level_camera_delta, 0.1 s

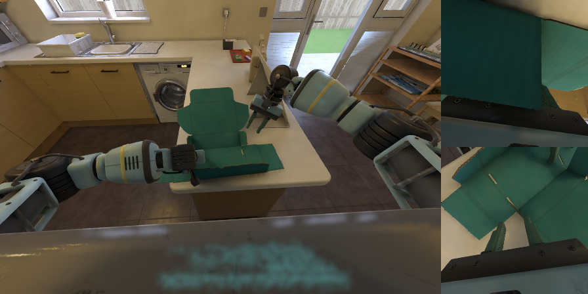R 138 408 463, -34 93 -13, -91 -29 30, 38. L -120 504 378, -7 80 59, -99 0 -11, 74. Base. Head -3 49. Camera 525, 0 75 66, 100 0 0

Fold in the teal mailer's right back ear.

R480496504500472480518 L499509501502499501500 B500500500
